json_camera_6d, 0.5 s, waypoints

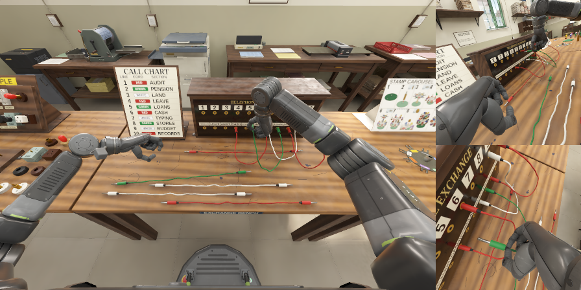R 150 -60 645, -47 35 81, 84 46 29, 0, tips 17 37 107, 19 52 108, 7 45 63, -10 43 56, -22 42 51. L -240 36 586, 52 58 63, -55 79 -27, 7, tips 18 -31 106, 18 -63 108, 6 -43 74, -10 -40 66, -22 -39 59. Base. Head 0 46. Camera 610, 0 -68 -73
{"right": {"position": [0.150, -0.060, 0.645], "rotation": [0.272, -0.815, 0.512, 0.840, 0.461, 0.287], "gripper": 0.000, "thumb": [0.017, 0.037, 0.107], "index": [0.019, 0.052, 0.108], "middle": [0.007, 0.045, 0.063], "ring": [-0.010, 0.043, 0.056], "little": [-0.022, 0.042, 0.051]}, "left": {"position": [-0.240, 0.036, 0.586], "rotation": [0.654, 0.201, -0.729, -0.546, 0.792, -0.272], "gripper": 0.007, "thumb": [0.018, -0.031, 0.106], "index": [0.018, -0.063, 0.108], "middle": [0.006, -0.043, 0.074], "ring": [-0.010, -0.040, 0.066], "little": [-0.022, -0.039, 0.059]}, "base": [0.000, 0.000, 0.000], "head": [0.001, 0.800]}

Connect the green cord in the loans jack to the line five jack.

{"right": {"position": [0.155, -0.088, 0.679], "rotation": [0.267, -0.820, 0.506, 0.842, 0.453, 0.291], "gripper": 0.001, "thumb": [0.018, 0.047, 0.101], "index": [0.021, 0.043, 0.102], "middle": [0.007, 0.045, 0.064], "ring": [-0.010, 0.044, 0.055], "little": [-0.022, 0.042, 0.051]}, "left": {"position": [-0.233, 0.035, 0.586], "rotation": [0.649, 0.208, -0.732, -0.548, 0.796, -0.259], "gripper": 0.007, "thumb": [0.018, -0.031, 0.106], "index": [0.018, -0.064, 0.108], "middle": [0.006, -0.044, 0.074], "ring": [-0.010, -0.041, 0.065], "little": [-0.021, -0.039, 0.059]}, "base": [0.000, 0.000, 0.000], "head": [0.002, 0.800]}
